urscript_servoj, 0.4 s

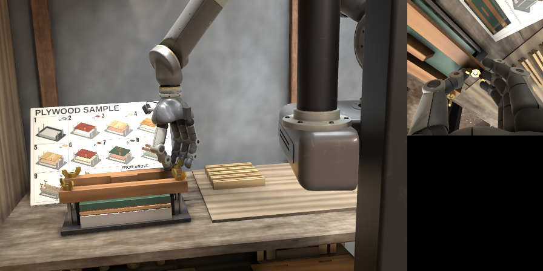R joints -31 50 19 89 -35 52 81, 500 426 951, 1 0 -100, 81 -59 1, 28, tips 0 -26 176, 30 23 178, 0 26 179, -30 23 178. Torso joints 874. Base. Camera -628 272 1265, 98 6 -21, 5 -100 -3
servoj([-0.5440, 0.8692, 0.3260, 1.5491, -0.6025, 0.9097, 1.4158])
rq_move(208)
set_thumb([0.000, -0.026, 0.176])
set_index([0.030, 0.023, 0.178])
set_middle([0.000, 0.026, 0.179])
set_ring([-0.030, 0.023, 0.178])
set_torso([0.874])
set_base([0.000, 0.000, 0.0000])

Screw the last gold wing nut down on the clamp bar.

servoj([-0.5932, 0.8572, 0.2526, 1.5472, -0.5157, 0.8986, 1.6985])
rq_move(233)
set_thumb([0.000, -0.025, 0.176])
set_index([0.030, 0.024, 0.178])
set_middle([0.000, 0.019, 0.176])
set_base([0.000, 0.000, -0.0003])
